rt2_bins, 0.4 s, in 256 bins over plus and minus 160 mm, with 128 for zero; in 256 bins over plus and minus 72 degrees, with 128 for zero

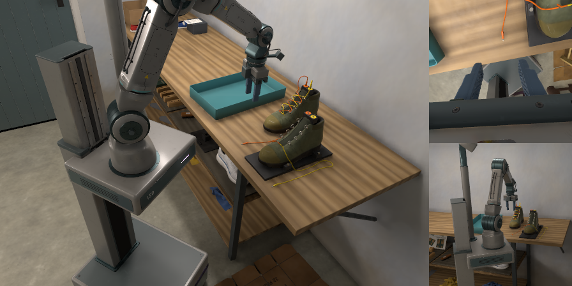R 295 403 232, 0 1 -100, 76 -65 -1, 49. Base. Camera 645 -578 820, -35 70 -62, 88 48 4

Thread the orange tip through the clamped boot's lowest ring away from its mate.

0 136 133 126 128 128 127 142 128 128 128
